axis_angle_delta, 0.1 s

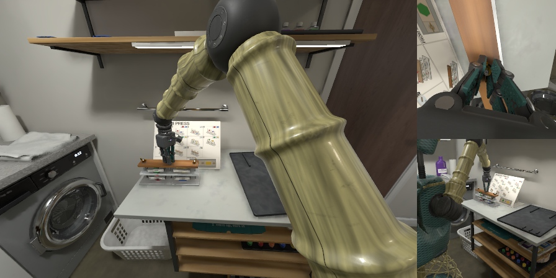R 779 78 134, -1 1 -100, -76 65 1, 13. Base. Camera 140 -15 539, 89 -16 -42, -18 -98 0

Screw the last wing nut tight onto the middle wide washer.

position: 0.0 0.0 0.1; rotation: 0.02 0.00 1.00 24.5; gripper: 0.7
base: 0.0 0.0 0.0
